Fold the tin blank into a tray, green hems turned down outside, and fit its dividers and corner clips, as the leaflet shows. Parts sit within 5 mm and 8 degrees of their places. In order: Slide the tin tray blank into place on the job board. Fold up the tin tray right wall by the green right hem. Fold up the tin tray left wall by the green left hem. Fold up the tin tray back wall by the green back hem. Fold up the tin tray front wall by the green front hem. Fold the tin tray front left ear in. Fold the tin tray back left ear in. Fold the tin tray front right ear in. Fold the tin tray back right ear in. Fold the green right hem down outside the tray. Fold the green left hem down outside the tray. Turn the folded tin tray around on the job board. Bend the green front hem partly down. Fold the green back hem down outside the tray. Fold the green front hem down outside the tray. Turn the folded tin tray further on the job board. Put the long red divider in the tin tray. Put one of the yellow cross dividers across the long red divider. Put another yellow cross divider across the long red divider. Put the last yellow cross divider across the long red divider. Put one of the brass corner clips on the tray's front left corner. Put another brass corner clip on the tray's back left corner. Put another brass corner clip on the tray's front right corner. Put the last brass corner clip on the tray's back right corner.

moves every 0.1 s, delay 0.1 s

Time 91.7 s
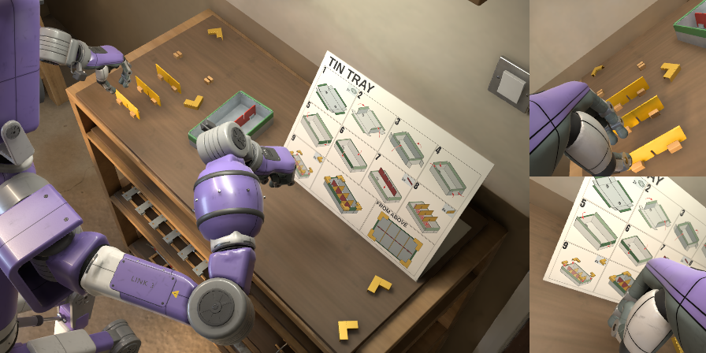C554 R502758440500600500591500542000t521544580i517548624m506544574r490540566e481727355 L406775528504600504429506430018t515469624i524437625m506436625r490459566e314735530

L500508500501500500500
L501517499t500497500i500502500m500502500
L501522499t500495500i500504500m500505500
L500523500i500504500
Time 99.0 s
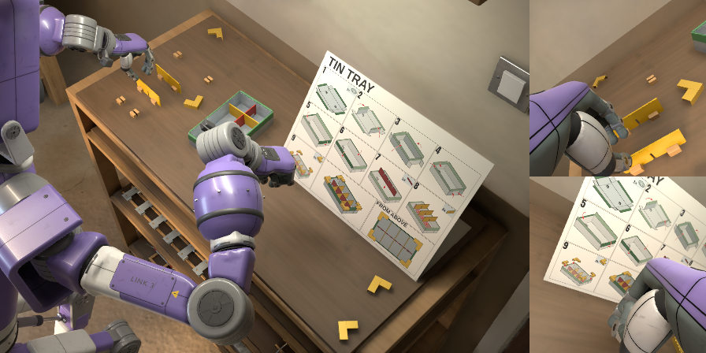C554 R501758440500600500591500542000t521544580i517548624m506544574r490540566e481727355 L419775539505600504429507430018t515470624i524437625m507436625r490460566e324737533

L501500500
L500501500
L500507499501501500500
L501514499t500498500i500502500m500502500
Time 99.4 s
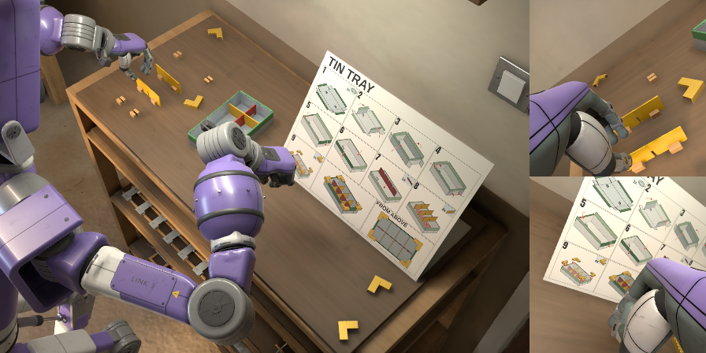C554 R501758440500600500591500542000t521544580i517548624m506544574r490540566e481727355 L418775539505600504429506430018t515470624i524437625m507436625r490460566e324737533

L502521499500500500500t500495500i500505500m500505500
L501524500t500495500i500505500m500505500
L500517500t500495500i500505500m500505500
L500506500t500496500i500505500m500505500
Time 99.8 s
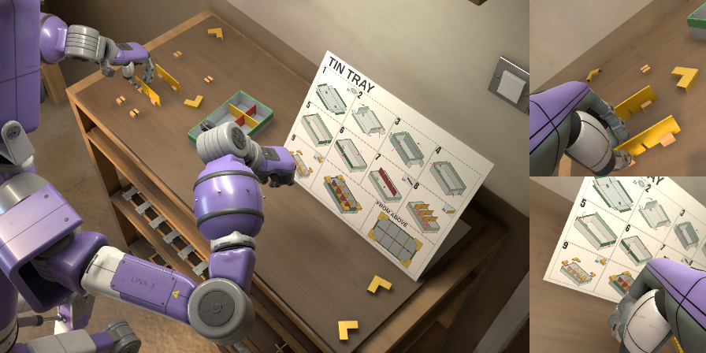C554 R501758440500600500591500542000t521544580i517548624m506544574r490540566e481727355 L419783539505600504428506430010t515466624i524441625m507441625r490460566e324740533

Lt500496500i500505500m500505500
Lt500496500i500506500m500506500
Lt500495500
Lt500498499i499502499m500501499
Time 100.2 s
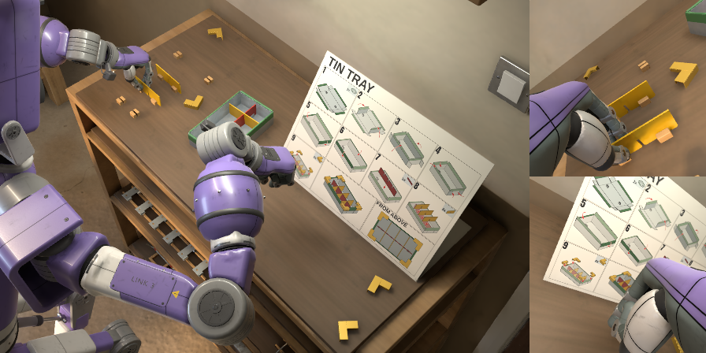C554 R501758440500600500591500542000t521544580i517548624m506544574r490540566e481727355 L419785539505600505429507430000t515462625i524447626m507446626r490460566e324741533

L500500500t501492497i499503498m499503498r500500499
L500494500t501488495i498505497m499505496r500500497
L500486500t501487495m499506497
L503473498i498506498r500500497e505488503
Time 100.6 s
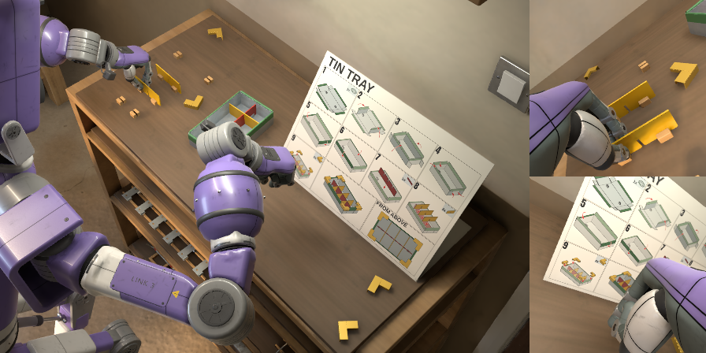C554 R501758440500600500591500542000t521544580i517548624m506544574r490540566e481727355 L419784539505600505429507430000t515460624i524448625m506447625r490460564e324740533

L508463496r500500497
L520470488500499500500
L533486480500498500500i499507497r500499497
L540496477500497500500
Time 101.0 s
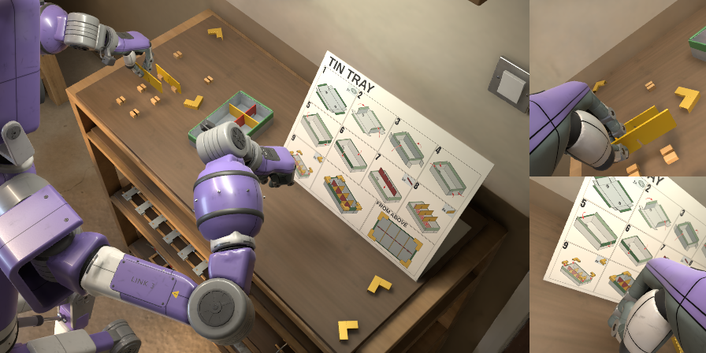C554 R501758440500600500591500542000t521544580i517548624m506544574r490540566e481727355 L423771536505600504429507430000t515460624i523447626m506447625r490460561e330736535

L541499475500497500500r500499497
L541500475500498500500e553500497
L541500475500498500500e551498494
L540499476500497500500i498506498m500506497r500499499e550500490
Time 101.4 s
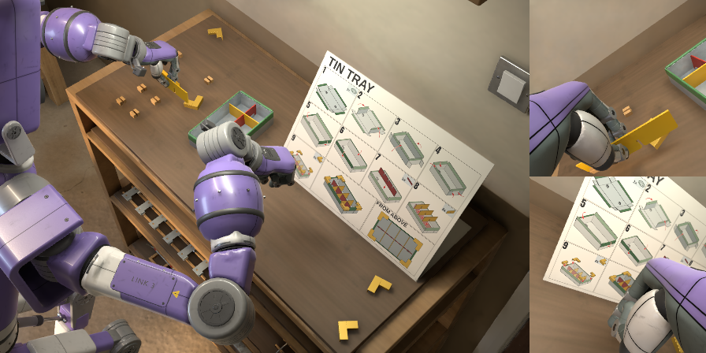C554 R501758440500600500591500542000t521544580i517548624m506544574r490540566e481727355 L441770526504600504432506427000t515460624i524448625m506447625r490459557e353737535

L540499475500497500500e549500487
L541499475e547497484
L540500475500498500500
L539504476500497499500
